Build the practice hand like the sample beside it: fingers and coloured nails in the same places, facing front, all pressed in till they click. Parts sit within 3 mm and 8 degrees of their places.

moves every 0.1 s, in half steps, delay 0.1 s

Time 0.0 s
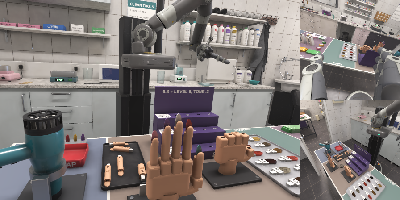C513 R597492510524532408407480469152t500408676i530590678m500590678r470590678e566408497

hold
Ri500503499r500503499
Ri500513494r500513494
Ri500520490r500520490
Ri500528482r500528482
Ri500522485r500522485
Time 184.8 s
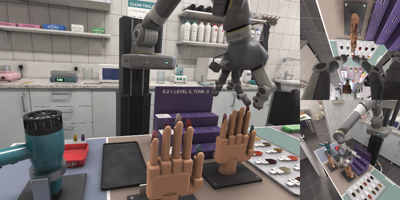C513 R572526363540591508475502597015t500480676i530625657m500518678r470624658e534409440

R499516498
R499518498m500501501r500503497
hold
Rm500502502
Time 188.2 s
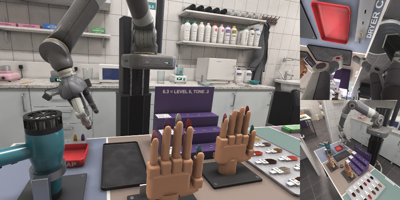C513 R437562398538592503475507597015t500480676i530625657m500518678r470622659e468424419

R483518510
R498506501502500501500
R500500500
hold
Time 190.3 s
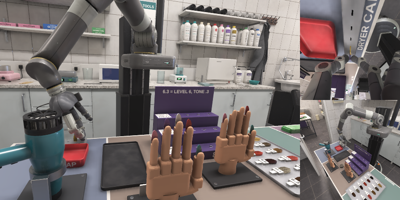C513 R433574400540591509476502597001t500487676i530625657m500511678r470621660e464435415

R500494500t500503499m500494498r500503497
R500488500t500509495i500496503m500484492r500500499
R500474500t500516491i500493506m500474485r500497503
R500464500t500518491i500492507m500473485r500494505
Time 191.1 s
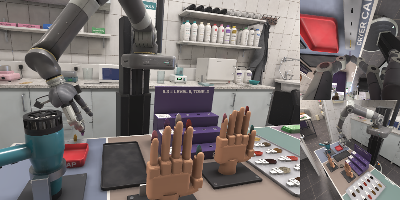C513 R432566401540591508476502597000t500489675i530613667m500509677r470611668e466428418

Ri500492505r500495503
Ri500496502
R500498500i500495503r500498501
R503492497i500495503r500497501
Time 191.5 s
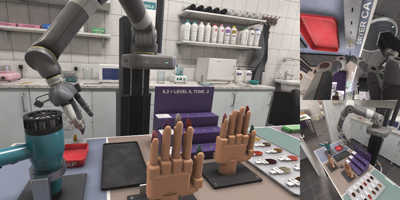C513 R433566401540591509476502597000t500489675i530605672m500509677r470605672e466428418

R512484493495500503500i500495503r500497502
R541474480484500506500r500496502
R569464470475500507500r500495502
R589458463471500506500r500498501
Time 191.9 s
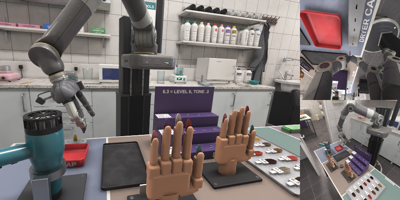C513 R439561397537593501476509597000t500489675i530600674m500509677r470602673e472418421

R601456460468500503500r500497501
R605454459468498501500r500496502
R607454460471498498500r500497501
R611454461475498493500r500497501
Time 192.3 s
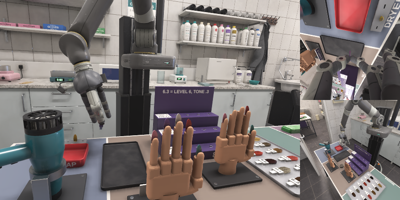C513 R461551388535591479474531592000t500489675i530600674m500509677r470598675e482403430

R610456463479498492500
R610456465486498490500
R612454465491498489500
R612454465497498489500
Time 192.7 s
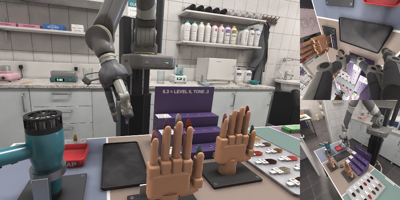C513 R486541379541585468475544586000t500489675i530600674m500509677r470595676e491395438

R611456467503498490500
R611458469507498491500
R610458471510498493500
R607462474516498494500
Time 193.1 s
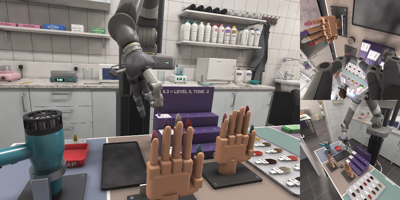C513 R508533373546583470477544587000t500489675i530600674m500509677r470595676e499392442

R603464475519498497500
R602468477523498500500
R604470479526498503500
R607474480529500506500
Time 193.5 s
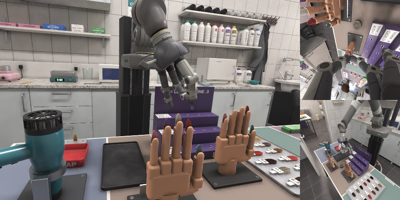C513 R534524367548587485476529593000t500489675i530600674m500509677r470595676e514393445

R605478482531502509500
R591486486528500510500
R571494491523500508500
R540504497511500505500
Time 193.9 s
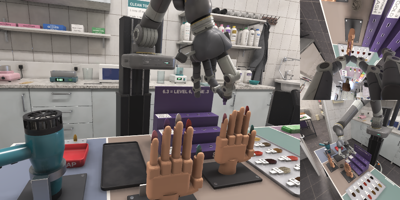C513 R555520364541591505475506597000t500489675i530600674m500509677r470595676e527402442

R513510499
hold
hold
hold
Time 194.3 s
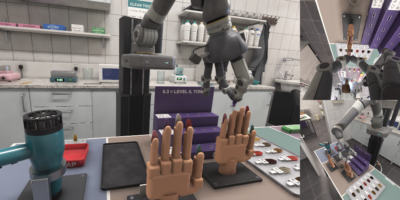C513 R559521364540591508475503597000t500489675i530600674m500509677r470595676e528403441

hold
R498504499504502495500
R496508499506502487500
R493514496507500477500
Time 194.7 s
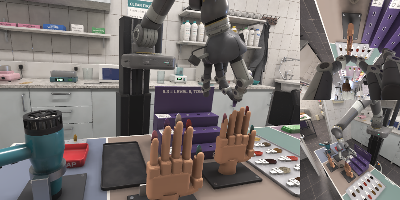C513 R558522364544589509476502597000t500489675i530600674m500509677r470595676e526404439

R492518498507500469500
R490520497507500469500
R492520498508500473500
R496516499505500481500
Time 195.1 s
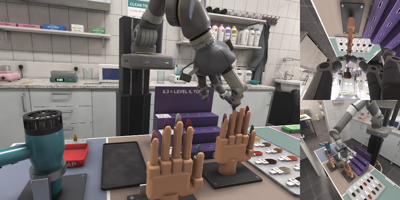C513 R557526363562577514476502597000t500489675i530600674m500509677r470595676e517410430

R498512499503500490500
R498508499
R496504499
R494502498
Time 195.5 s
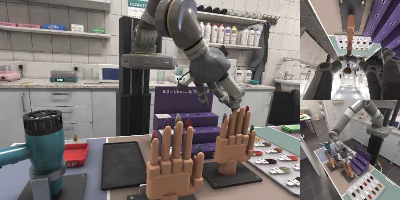C513 R557528363565574515476501597000t500489675i530600674m500509677r470595676e515412428

R494502498
R496500499498500506500
R500498500497500512500
R505496504494500521500
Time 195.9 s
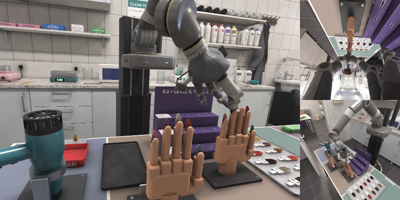C513 R556528363562577514476502597000t500489675i530600674m500509677r470595676e516411429

R510498503492500529500
R512498503492500529500
R512498503492500527500
R508500502495502519500
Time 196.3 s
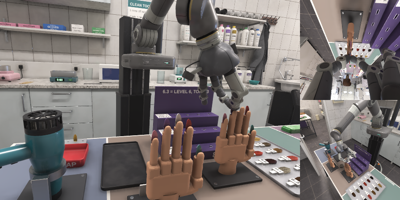C513 R558528363545589509476502597000t500489675i530600674m500509677r470595676e526407436

R506502502497502512500
R504502499498500506500
hold
hold
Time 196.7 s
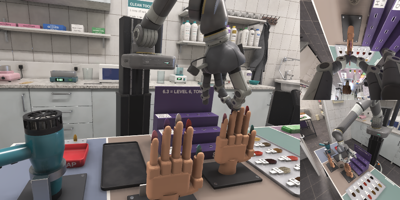C513 R559528364540591508476502597000t500489675i530600674m500509677r470595676e529407438

hold
Rt500509496m500486493
Rt500501500m500499500
Rt500498500m500501500
Rt500497500m500502500
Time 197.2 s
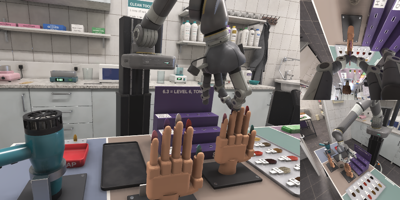C513 R559528364540591508476502597000t500488676i530600674m500511678r470595676e529407438

Rt500496499m500503499
Rt500493500i500507496m500506500r500508496
Ri500514491m500506500r500518490
Ri500518488r500520488
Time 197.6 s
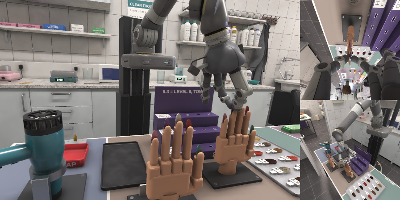C513 R559528363540591508476502597010t500482675i530606671m500516678r470602673e529407438

Ri500516488r500518488
Ri500511491r500513490
R499498502i500507494r500509493
R499494502r500506495
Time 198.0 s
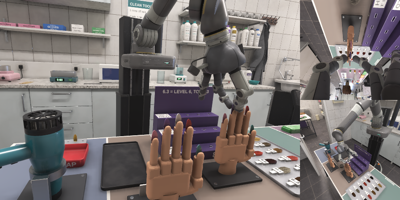C513 R559528364540591508476502597014t500480676i530622659m500518678r470621660e529407438

R500486500i500503498
R501476498
R502476492
R505486481
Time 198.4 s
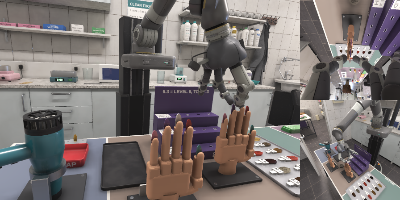C513 R559524363540591507476503597014t500480676i530623658m500518678r470624657e529405440

R506500479i500502498
R504512487
R502514494500500500500
R498514499
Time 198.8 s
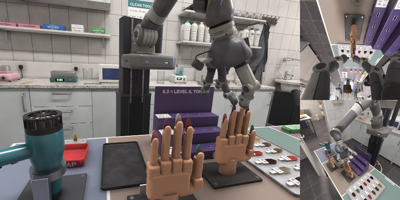C513 R560525360540591508476502597014t500480676i530623659m500517677r470624657e529408437

R498514499m500501501
R499514498
R499514498
hold
Rm500502503
Rm500503503
hold
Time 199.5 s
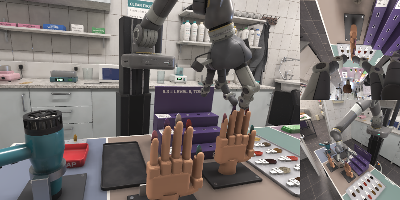C513 R560525360541591508476502597013t500480676i530623659m500517677r470624657e529409437

R499510498m500504503
R499502498
R486492498496500499500m500504503
R463480500488500497500
R429480501479500492500m500501500
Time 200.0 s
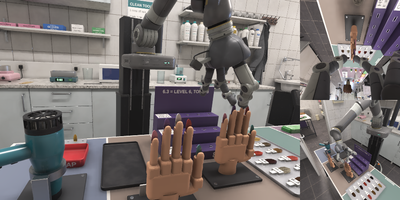C513 R556523359541591505476506597017t500480676i530623659m500521680r470624657e527405439

R402496501472500490500m500498499
R387514503469500491500m500498498
R386520505471500494500m500498499
R388522508472500496500
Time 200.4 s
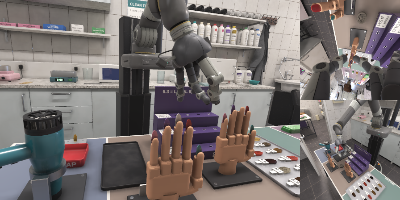C513 R533525360547587485477529593015t500480676i530623659m500519678r470624657e512396441

R392524509473500499500
R392526509477502502500
R388530512478502504500
R388530514482502505500
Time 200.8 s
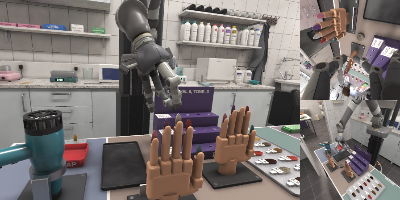C513 R509530362547583468478546586015t500480676i530623659m500518678r470624657e498394439

R385530515485502508500
R383532517489502509500
R382534519491502510500
R382534521494504513500
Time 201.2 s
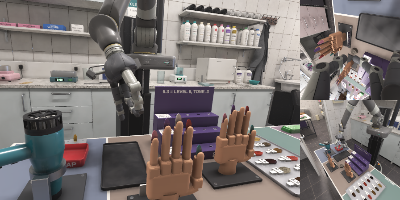C513 R483537365541582460476552582015t500480676i530623659m500518678r470624657e486397435

R381534523501504513500
R383534523505504512500
R381536523509504511500
R383534523514504510500
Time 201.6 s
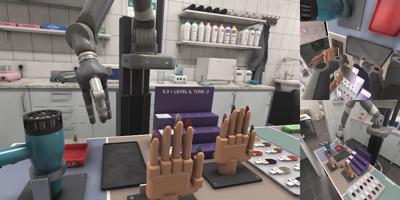C513 R456545370532586461474548584015t500480676i530623659m500518678r470624657e477403431

R385534526518504509500
R386534528521502506500
R386534530524502503500
R386532530527502499500
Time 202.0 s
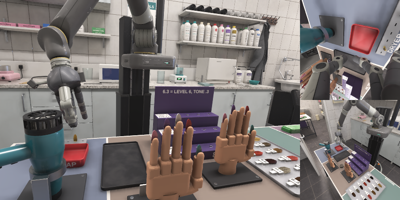C513 R430553377528593475474532591015t500480676i530623659m500518678r470624657e468414425

R387532532528502497500
R389532533529500494500
R393532534530500490500
R403530535528500489500
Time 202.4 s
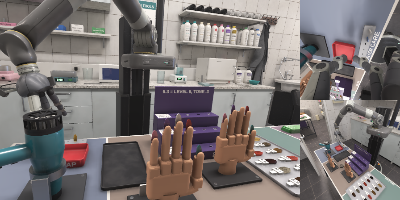C513 R406560385533594496475512596015t500480676i530623659m500518678r470624657e453433420

R417528530524500490500
R442522521515500492500
R470516512508500494500
R491508504
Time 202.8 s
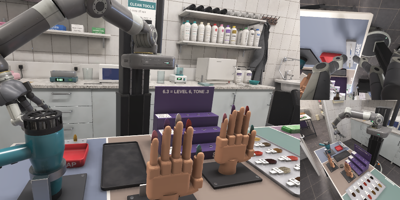C513 R392565390540591509476501597015t500480676i530623659m500518678r470624657e440449422

R500504500
hold
hold
hold
R499512498
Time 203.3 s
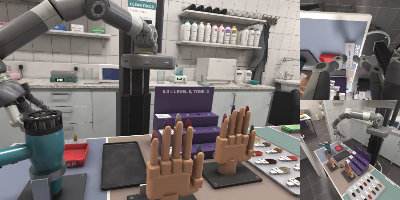C513 R392566390540591509476501597015t500480676i530623659m500518678r470624657e439450422

R499526498500498500500
R499534498
R499534498
R500526500
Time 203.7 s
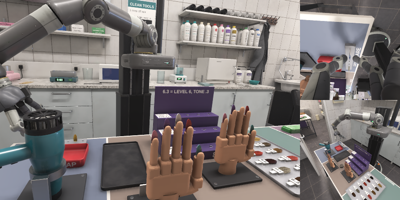C513 R392570390540591510475501597015t500480676i530623659m500518678r470624657e438454422

R499514502
R500504500
hold
hold
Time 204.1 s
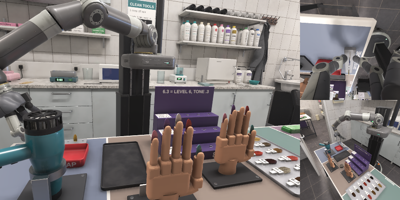C513 R392574390540591509475501597015t500480676i530623659m500518678r470624657e437457422

hold
Rt500504500i500502498m500495500
Rm500494500
Rt500504500
Rt500504500m500494499
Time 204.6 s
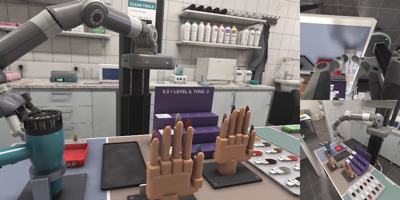C513 R392574390540591509475501597007t500483676i530622659m500513678r470624657e438457422

Rt500504500m500494499
Rt500504500m500495500
Rt500504500m500496500
R500496500t500503499i500502498m500495498r500499501
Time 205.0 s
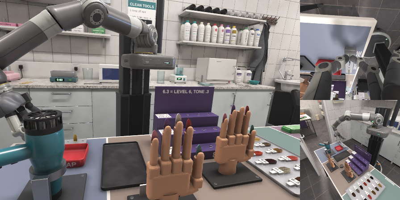C513 R392574390540591509475501597000t500486676i530622659m500509679r470624657e437457422

R500488500t500509496i500499501m500484492r500494505
R502474501t500516492i500495504m500475486r500493506
R502462501t500517491i500492506m500473485r500492506
R500464500t500518491i500491507m500473485r500492506
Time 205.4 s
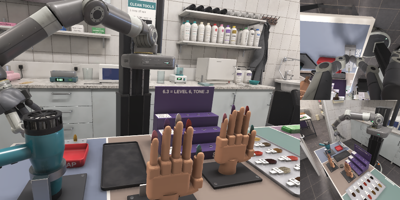C513 R392569390540591509475501597000t500488675i530617664m500508677r470618662e439453422

R500474500i500492506r500492506
R500488500t500517492i500492505r500492505
Ri500495503r500492505
Ri500496503r500492505
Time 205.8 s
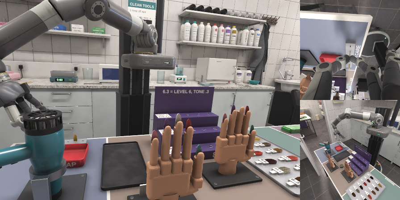C513 R392565390540591509475501597000t500488675i530607670m500508677r470608669e439450422

Ri500494503r500492505
R500498500i500495503r500492505
R505492497498500501500i500501499r500493504
R516484494495500503500
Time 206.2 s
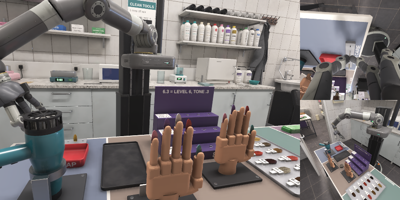C513 R392565390539591509475502597000t500488675i530599676m500508677r470600674e440449422

R542474485488498507500
R570466474480500513500
R594460468473500515500
R607458468469500514500e593392508
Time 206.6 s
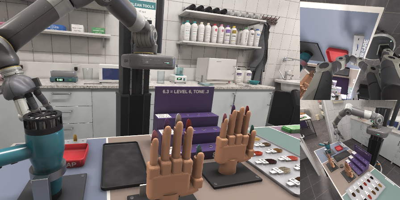C513 R406558384532595495474514596000t500488675i530603673m500508677r470598676e454431421

R611458469468500510500
R613458469469498506500
R614458472470498502500
R616456472473498501500
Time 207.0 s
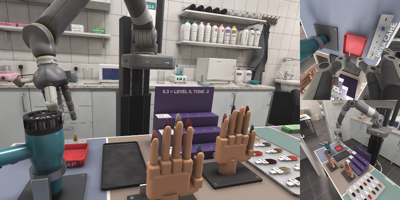C513 R431549376527592472472535589000t500488675i530603673m500508677r470597676e469410427

R618456473476498495500
R617456475479498492500
R617456477482496489500
R619456477487496488500
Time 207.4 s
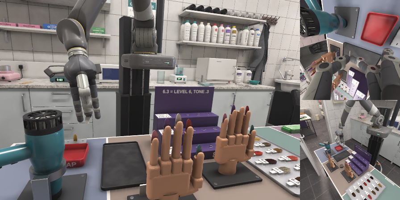C513 R457539370531585458472551582000t500488675i530603673m500508677r470597676e478398436

R620458480491496487500
R621458482496496486500
R621458482500496485500
R619458484506496485500
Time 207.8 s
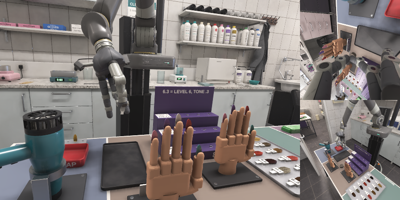C513 R484529366540580455475556579000t500488675i530603673m500508677r470597676e487391442

R620460486510496486500
R618462488513496489500
R615466491517496492500
R612470492521496493500
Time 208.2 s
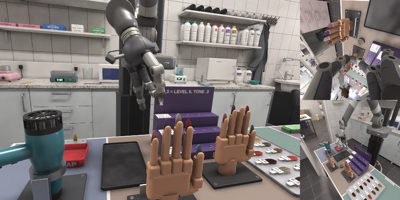C513 R511521364548581465478550584000t500488675i530603673m500508677r470597676e497388447

R612472494524498496500
R611474496527498499500
R613478499529498500500
R613482499530500504500
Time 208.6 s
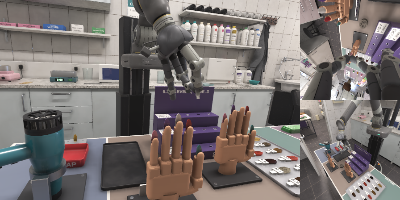C513 R536515363549585483477532592000t500488675i530603673m500508677r470597676e510389448

R614490501533500509500
R617498504535500510500
R598512505528502510500
R573522506520500510500
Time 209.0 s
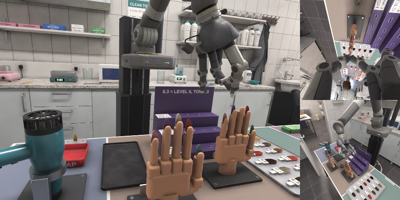C513 R560515364542591504476507597000t500488675i530603673m500508677r470597676e525398444

R538520505511500505500
R510514501
R498508499
hold
